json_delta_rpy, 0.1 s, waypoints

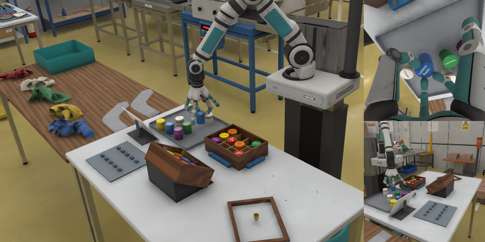R 403 -320 96, 0 0 -100, 18 -98 0, 37, tips 0 -27 133, 103 -33 137, 15 21 133, -15 21 133, -104 -34 136. Base. Camera 1601 1039 1044, -55 -69 -48, -74 66 -10

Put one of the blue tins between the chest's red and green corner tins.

{"arm": {"position": {"x": 3.8, "y": 25.2, "z": 34.1}, "rotation": {"roll": 0.0, "pitch": 0.0, "yaw": 6.0}, "grip": 0.14, "thumb": {"thumb_x": 0.0, "thumb_y": 2.4, "thumb_z": -1.3}, "index": {"index_x": -1.1, "index_y": 0.5, "index_z": 0.8}, "middle": {"middle_x": -0.8, "middle_y": -1.4, "middle_z": -0.9}, "ring": {"ring_x": 0.8, "ring_y": -1.3, "ring_z": -0.8}, "little": {"little_x": 0.8, "little_y": 0.1, "little_z": 0.6}}, "base": {"forward": -0.2, "left": 0.5, "turn_left": 0.0}}
